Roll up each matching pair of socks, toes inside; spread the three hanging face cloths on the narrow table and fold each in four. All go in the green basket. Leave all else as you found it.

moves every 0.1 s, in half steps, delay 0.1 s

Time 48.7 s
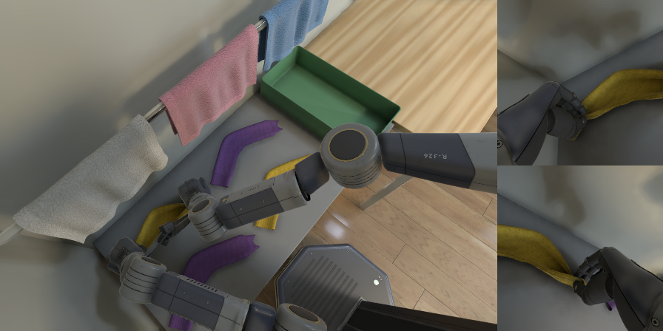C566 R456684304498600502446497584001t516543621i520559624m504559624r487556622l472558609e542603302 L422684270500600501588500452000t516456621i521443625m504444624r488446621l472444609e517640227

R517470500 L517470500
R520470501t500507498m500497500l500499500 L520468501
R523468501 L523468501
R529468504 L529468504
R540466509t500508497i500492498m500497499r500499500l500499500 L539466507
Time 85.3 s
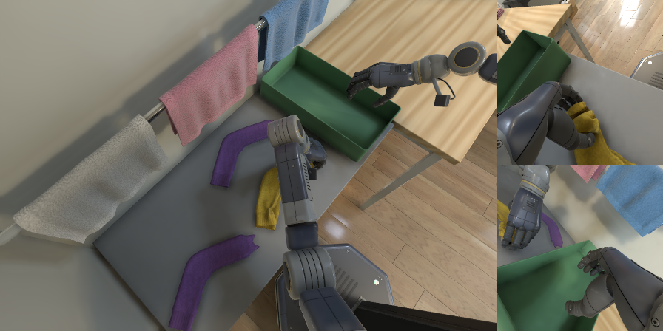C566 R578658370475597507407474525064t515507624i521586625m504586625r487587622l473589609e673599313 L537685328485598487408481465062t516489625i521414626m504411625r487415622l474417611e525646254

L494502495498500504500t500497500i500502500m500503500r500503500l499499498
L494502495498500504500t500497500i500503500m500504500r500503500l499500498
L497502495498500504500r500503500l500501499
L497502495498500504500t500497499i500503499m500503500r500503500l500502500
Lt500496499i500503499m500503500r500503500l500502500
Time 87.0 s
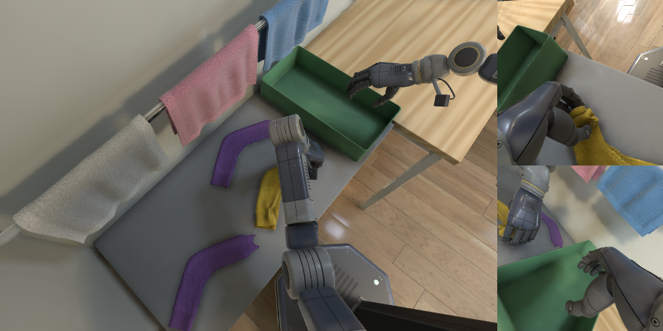C566 R578658370475597507407474525064t515507624i521586625m504586625r487587622l473589609e673599313 L535686327481597485409477465033t516475624i521427625m504426625r487429622l472427609e524646254

Lt499503500i500501500m500502500r500498500l500498500
Lm500501500
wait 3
L498498497t500498500r500506500l500505500
L497498495502500499500t501494499i500503500m500501500
L495500496502500496500t500499500i501500500m500501500
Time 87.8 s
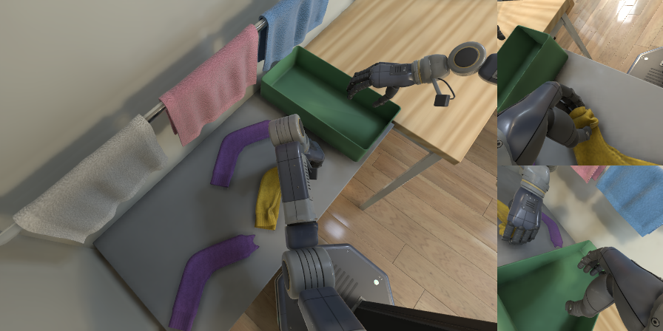C566 R578658370475597507407474525064t515507624i521586625m504586625r487587622l473589609e673599313 L535686327481597486409477465033t515476624i521429625m504428625r487431622l472429609e524646254

L492500496501500494500t500496500i500502500m500502500l500502500
L491498494503500491500t500502501i500499500m500499500
L490496492507500485500t500497500i500503500m500501500r500501500l500501500
L488494493508498480500t500499500m500503500r500500499l501500500
L489494495508500480500t500498500i500501500m500501500r500501500l500501500
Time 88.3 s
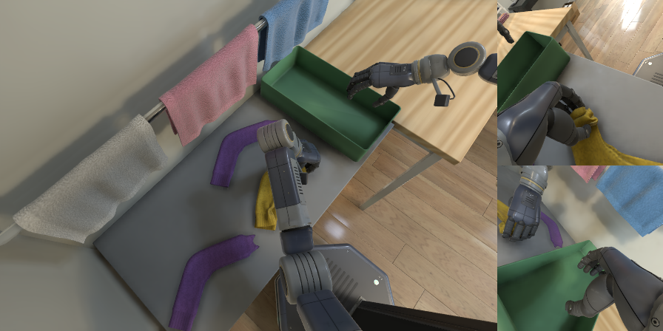C566 R578658370475597507407474525064t515507624i521586625m504586625r487587622l473589609e673599313 L533685326493599490407490464028t515474624i521431625m504430625r487433622l472431609e522648252

L492496496508500480500t500494499i500502500m500502500r500502500l500502500
L494496495507500478500t500501500i500499500m500499500
L494496495507500478500t500497500i500502500m500502500r500502500l500502500
L494496495508500480500t500501501i500502500m500503500r500500499l501500500
L495496496508500480500t500499500i500501500m500501500r500501500l500501500
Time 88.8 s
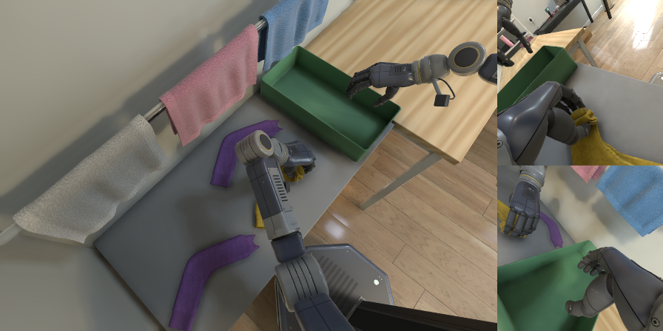C566 R578658370475597507407474525064t515507624i521586625m504586625r487587622l473589609e673599313 L531684325513599498407512464023t515471624i521433625m504432625r487436622l472433609e521649249

L495496496507500478500t500494499i500503500m500502500r500502500l500502500
L494496495507500478500t500499500i500499500m499500500
L494498495508500480500t500496499i500502500m500501500r500502500l500502500
L494496495508500480500t500502500m500503500r500498500l500498500
L492496496508500480500t500498500m500501500r500501500l500501500
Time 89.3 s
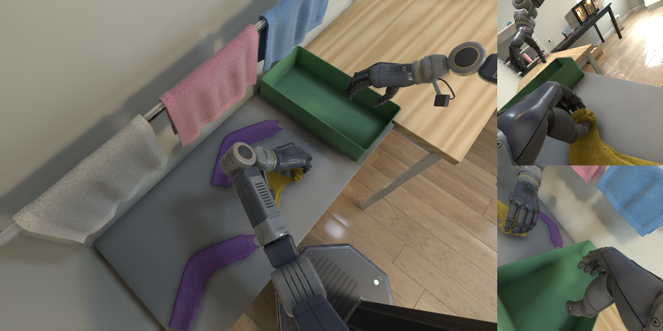C566 R578658370475597507407474525064t515507624i521586625m504586625r487587622l473589609e673599313 L531683325533594505412533466018t515468624i521435625m504434625r487437622l472435609e519650248

L492498496508500480500t500494498i500504499m500502499l500502500
L494498495508500483500t500502501i500499500m500499500r500500499l501500500
L497498495504500488500i500500501m500501500r500498500l500498500
L497498495502500492500i500499501
L498498497
